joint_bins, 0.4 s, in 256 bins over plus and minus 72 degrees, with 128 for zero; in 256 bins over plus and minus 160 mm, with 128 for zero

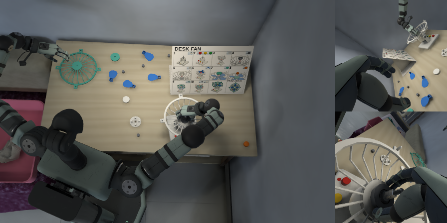R joints 125 30 -8 76 -48 -63 -89, 485 -298 138, -2 3 -100, -19 98 4, 47, tips 12 9 105, 20 69 105, 6 69 105, -9 34 56. L joints 134 76 65 87 61 -56 -123, 462 332 313, 14 -37 -92, -33 86 -39, 52, tips 12 -7 104, 20 -72 105, 5 -72 105, -8 -34 55. Torso joints 701. Base. Camera -70 -347 1580, 36 9 -93, 37 -93 5

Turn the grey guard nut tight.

152 127 113 168 149 183 153 89 128 127 128 128 125 128 128 123 128 128 128 128 128 128 128 128 128 128 128 165 128 128 128 128 128 128 128 128 128 128 128 128 128 128 128 128
